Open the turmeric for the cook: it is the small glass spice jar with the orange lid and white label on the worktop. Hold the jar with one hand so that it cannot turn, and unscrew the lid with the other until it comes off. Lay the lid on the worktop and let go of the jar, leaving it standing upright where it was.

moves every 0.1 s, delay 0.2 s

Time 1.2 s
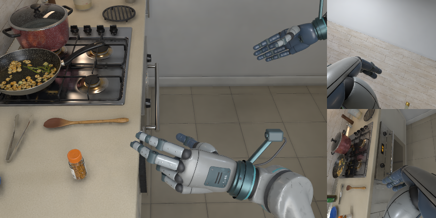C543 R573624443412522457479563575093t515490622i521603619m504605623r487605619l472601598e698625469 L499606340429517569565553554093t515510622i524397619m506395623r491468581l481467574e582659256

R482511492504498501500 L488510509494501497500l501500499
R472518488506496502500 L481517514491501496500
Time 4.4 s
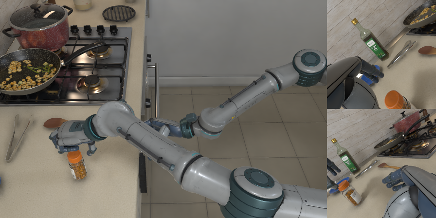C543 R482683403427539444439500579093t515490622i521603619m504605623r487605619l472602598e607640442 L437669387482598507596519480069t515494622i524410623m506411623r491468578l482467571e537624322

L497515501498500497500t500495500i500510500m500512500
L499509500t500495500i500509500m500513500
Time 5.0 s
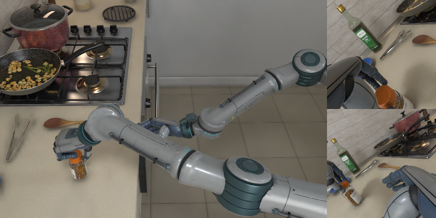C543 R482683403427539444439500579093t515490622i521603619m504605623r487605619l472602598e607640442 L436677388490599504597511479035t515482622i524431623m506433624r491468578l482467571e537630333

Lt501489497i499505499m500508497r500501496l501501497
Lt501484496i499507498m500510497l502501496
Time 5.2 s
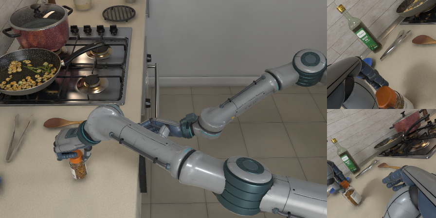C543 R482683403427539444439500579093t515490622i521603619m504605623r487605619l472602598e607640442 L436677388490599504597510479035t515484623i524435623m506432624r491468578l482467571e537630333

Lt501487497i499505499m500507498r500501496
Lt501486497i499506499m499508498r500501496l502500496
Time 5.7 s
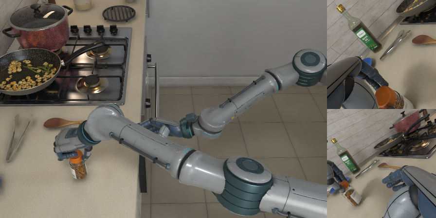C543 R482683403427539444439500579093t515490622i521603619m504605623r487605619l472602598e607640442 L436677388490599504597510479033t515482622i524435623m506434623r491469575l483469566e537630333

L504495500
L510490501r500501496l501500497
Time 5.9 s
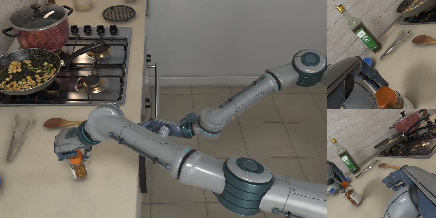C543 R482683403427539444439500579093t515490622i521603619m504605623r487605619l472602598e607640442 L436677388490599504597511479032t515482622i524435623m506435623r492470573l483469564e537630333

L523488501t501485496i499507498r500501496l500500497
L537490502t501481495i499507498m500510496r500501496
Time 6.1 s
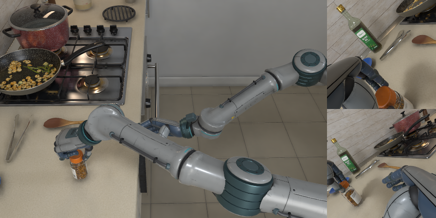C543 R482683403427539444439500579093t515490622i521603619m504605623r487605619l472602598e607640442 L436677388490599504597510479032t516482622i524435623m506435623r492471571l483470561e537629332

L544494502t501480495i499507498m500512495r500500496e504483461
L545498503t500481495r500500496l500499498
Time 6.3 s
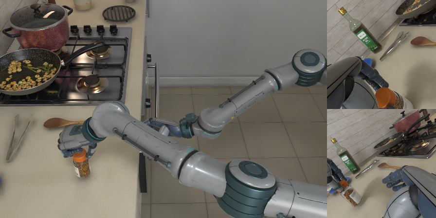C543 R482683403427539444439500579093t515490622i521603619m504605623r487605619l472602598e607640442 L441674388490599504597511479031t516482622i524437623m506434623r492471569l484470560e537625326

L543501503i499504499m500513495
L538504503r500500497
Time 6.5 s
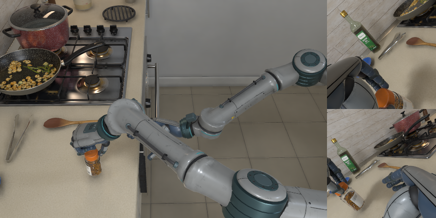C543 R482683403427539444439500579093t515490622i521603619m504605623r487605619l472602598e607640442 L450673389490599504597511479029t516481621i524439622m506434623r492472567l483470558e538621317

L528507502
L518510501
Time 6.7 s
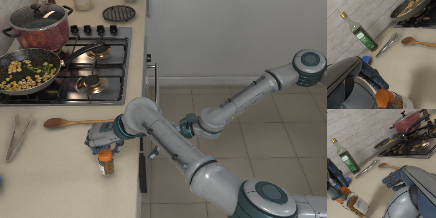C543 R482683403427539444439500579093t515490622i521603619m504605623r487605619l472602598e607640442 L460673389489599504597511479029t516480621i524440622m506434623r492471565l483469557e539619311

L508508501
hold
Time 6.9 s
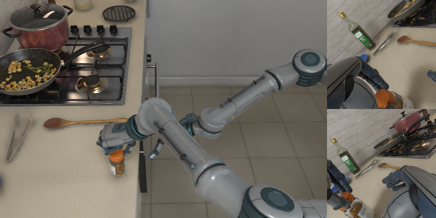C543 R482683403427539444439500579093t515490622i521603619m504605623r487605619l472602598e607640442 L467675390490599504597511479029t516480621i523440622m506433623r492471564l483469556e540618308

L501503500m499514494l501500501
hold
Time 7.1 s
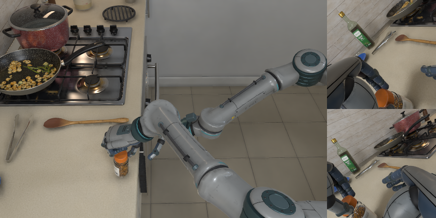C543 R482683403427539444439500579093t515490622i521603619m504605623r487605619l472602598e607640442 L469676390489599504597511479029t516480621i523439622m506433623r492471564l483469556e540618307

hold
R494503493t500505500i500496501m500495500r500496500l500497502 L499502499499500498500
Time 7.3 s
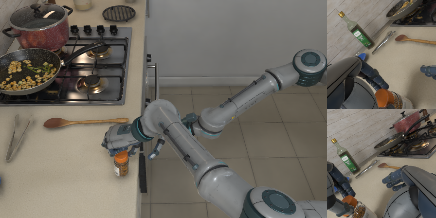C543 R482683403427539444439500579093t515490622i521603619m504605623r487605619l472602598e607640442 L469676390490599504597511479029t516480621i523439622m506433623r492471564l483469556e540618307

R486507486t500512500i500489503m500488500r500488500l500492504 L499502500498500496500t500473492i499507498m500519492
R478512478i500490503m500488500l500491504 L498502500497500495500t500471490i499508497m500520491
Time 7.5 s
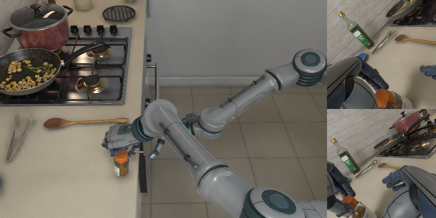C543 R482683403427539444439500579093t515490622i521603619m504605623r487605619l472602598e607640442 L469676390490599504597511479029t516480621i523440622m506433623r492471564l483469556e540618307

R473515476t500511500m500488500r500489500l501492504 L498502500496500495500t501468489i498511497m499523490
R475514478t500512500i500490502m500488500r500489500l501494503 L499503500497500495500
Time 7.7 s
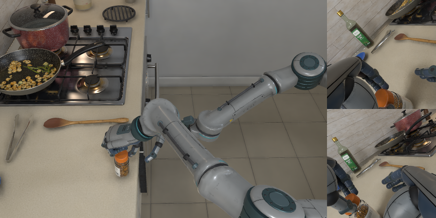C543 R479685400427539444439500579090t515495622i521599620m504600623r488601620l472599600e605641437 L469676390492600503597508479028t516480621i523440622m506433623r492471564l483469556e540618308

R481511484t500511500i500489501m500488500r500489500l500495502 L500504500498500496500
R490506492t500509500i500488501m500488500r500490500l500491503
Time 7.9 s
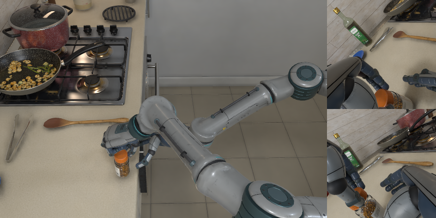C543 R474688395428539443439500579076t515502622i521593622m504593623r488593620l472593603e601645428 L469676390496600500598504479027t515479621i523441621m506434623r492471564l483469556e539617311

Rt500506500i500490500m500488500r500489500l500490503
R499500500t500505500i500490500m500488500r500489500l500491502
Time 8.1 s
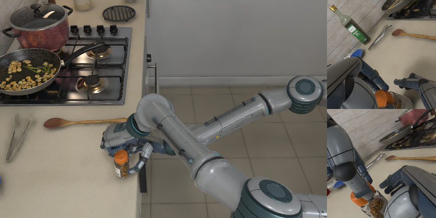C543 R469690391428539443438500579062t515509622i521587623m504585623r488586620l472589604e599649419 L469676390498600499598501479026t515479621i523442622m502434623r492471564l483469556e539617312

Rt500505500i500491500m500488500r500488500l500489502
Rt500506500i500487500m500487500r500487500l500489501 Lt500469489i499508498m504523490
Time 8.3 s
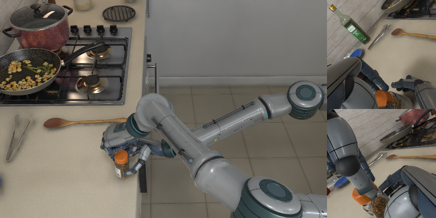C543 R469690390427539443439500579051t515513622i521580623m504578623r488580620l472584606e599650417 L469676390499600498598501479026t515479621i522442622m501435623r492471564l483469556e539617312

Rt500497500i500491500m500499500r500493500l500490501
Rt501510498i500494499m500498498r500497499
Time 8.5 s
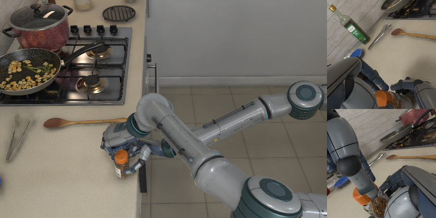C543 R468690390427539444439500579042t515516622i521574623m504571623r488573620l472578607e599650416 L469676390499600498598501478026t515479621i522442622m501435623r492471564l483469556e539617312

Rt501525493i499491497m500497497r500499499 Lm494521491
Rt502534489i499488496m500492496r500498499 Li499506498m493521490
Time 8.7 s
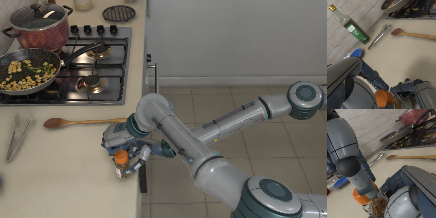C543 R468690390427539444439500579038t516515623i521567623m504568624r487568620l472571608e599650416 L469677390499600498598501479025t514479621i523442622m511435623r492471564l483469556e539617312

Rt501531490 Lt503468489m494522490
Rt502533489i500482496m501486497r501495499l500494500 Lt504469489m497524489
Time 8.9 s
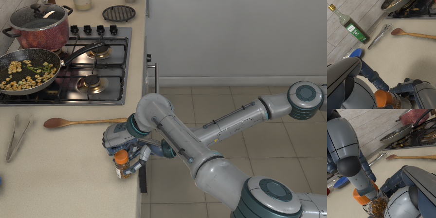C543 R468690390427539444439500579036t516516622i521566623m504569623r487568620l472568608e599650416 L469677390499600498598501479025t513479621i523443622m511435623r492471564l483469556e539617312

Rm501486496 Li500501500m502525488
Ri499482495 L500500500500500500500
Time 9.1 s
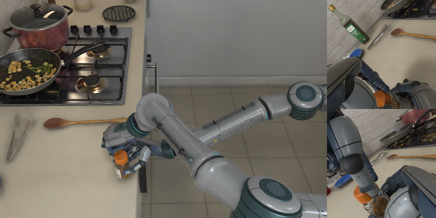C543 R468690389427539443438500579035t515518622i521567622m504569623r487570620l472568608e599650416 L469677390499600498598501478022t512477621i522446621m503434624r492471564l483469556e539617312

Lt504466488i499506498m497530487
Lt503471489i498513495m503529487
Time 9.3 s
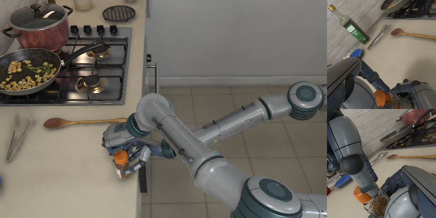C543 R468690389427539444439500579034t516518622i522566623m504568623r488569620l472564608e599650416 L469677390499600498598501478022t513477621i523446621m508434624r492471564l483469556e539617312

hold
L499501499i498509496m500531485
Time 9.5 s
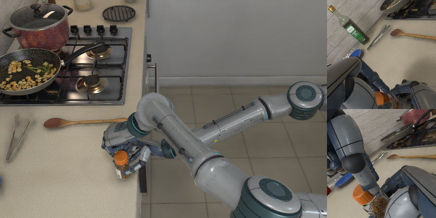C543 R468690389428539443438500579034t515517622i521565623m505568623r488569620l472562608e599650416 L469676391499600498597501478019t514474621i522448620m501434624r492471564l483469556e539617312

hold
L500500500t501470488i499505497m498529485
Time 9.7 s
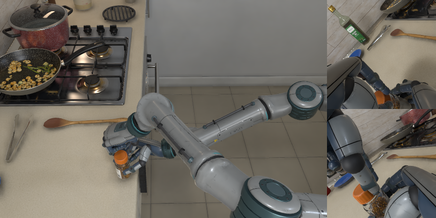C543 R468690389428539443438500579034t516517622i520565623m504567623r488568620l472562608e599650416 L469676391499600498598501478016t515475621i522452619m507435625r492471564l483469556e539617312

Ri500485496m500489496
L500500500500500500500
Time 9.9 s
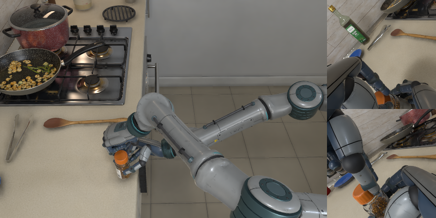C543 R468690389427539444439500579034t515517622i520565622m505567623r488568620l472562608e599650416 L469676391499600498598501478017t515475621i521452619m506436625r492471564l483469556e539617312

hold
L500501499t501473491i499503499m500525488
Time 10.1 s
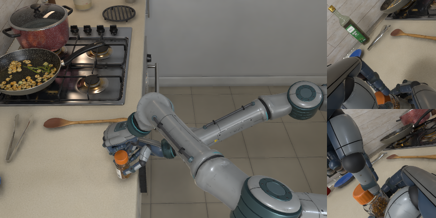C543 R468690389427539444438500579034t515517622i520565622m504567623r488568620l472562608e599650416 L469676391499600498598501478016t515475621i522452619m505435625r492471564l483469556e539617312

Lt500489497i499501500m500511496
Lt500501500i500499500m501499500r500500499l500500499
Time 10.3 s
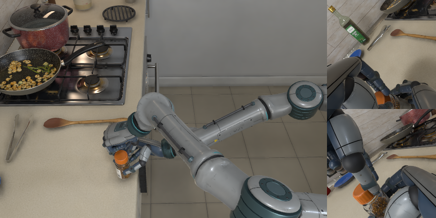C543 R468690389427539444438500579034t515517622i521565623m504567623r488568620l472562608e599650416 L469676391499600498597501478016t515475621i523453618m505435625r492471564l483469556e539617312

L499501499t500503500i500497501m501497500r500500501l500500501
Lt500504499i501496501m500496499r499500500l500500501
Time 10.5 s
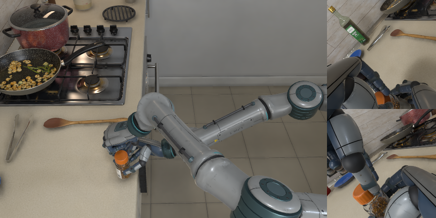C543 R468690389428539443438500579034t515517622i521565623m504567623r488568620l472562608e599650416 L469676391498600498597501478018t515476622i522452619m504434625r492471564l483469556e539617312

Lt500512500i502478503m500488498r500500503l500500502
Lt500519500i502466503m501479497r500500503l500501506
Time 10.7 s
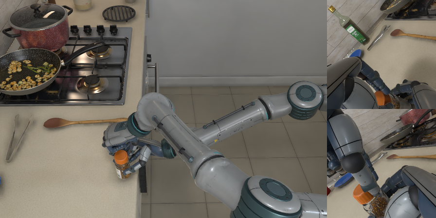C543 R468690389427539444439500579034t516517622i521565623m504567623r488568620l472562608e599650416 L469676391499600498597501478022t515478622i523450619m505432625r492471565l483469556e539617312

Lt500512501i500464502m501483498r500498509l500500510
Lt500503500m501492499l500500508
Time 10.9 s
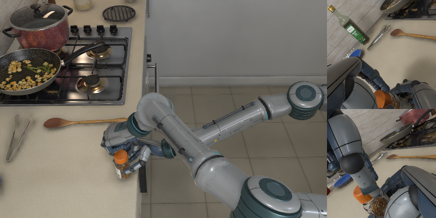C543 R468690390427539444439500579034t516517622i521566623m504567623r488568620l472562608e599650416 L469676391499600498598501478036t515483621i524440621m505426624r492471566l483469557e539617312

Li499494500m501500500r499499505l500498508
Rt500534488m500488496 Li500502500r499499503
